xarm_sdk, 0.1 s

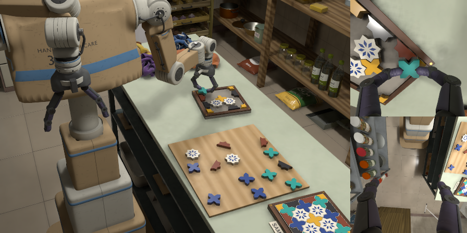R 401 -83 1239, 0 0 -100, 0 100 0, 126, tips 0 -74 146, 0 74 147. L -154 589 838, 0 0 -100, -83 -56 0, 27, tips 0 23 130, 0 -20 131. Base. Camera 1271 -207 1843, -74 34 -58, 41 91 0
right.set_servo_cartesian([400.9, -83.4, 1238.6, -179.9, -0.1, 180.0])
right.set_gripper_position(850)
right.move_thumb(0.0, -74.4, 146.1)
right.move_index(0.0, 73.6, 146.7)
left.set_servo_cartesian([-154.4, 589.3, 837.7, -180.0, 0.0, -55.6])
left.set_gripper_position(179)
left.move_thumb(0.0, 23.5, 130.0)
left.move_index(0.0, -19.8, 130.8)
base.move(0.0, 0.0, 0.0)

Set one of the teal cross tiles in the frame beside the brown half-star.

right.set_servo_cartesian([400.8, -83.3, 1238.8, -179.8, -0.1, 180.0])
left.set_servo_cartesian([-154.3, 589.3, 837.8, -180.0, 0.1, -55.7])
left.set_gripper_position(81)
left.move_thumb(0.0, 20.5, 128.3)
left.move_index(0.0, -15.5, 128.7)
base.move(0.0, 0.1, 0.0)
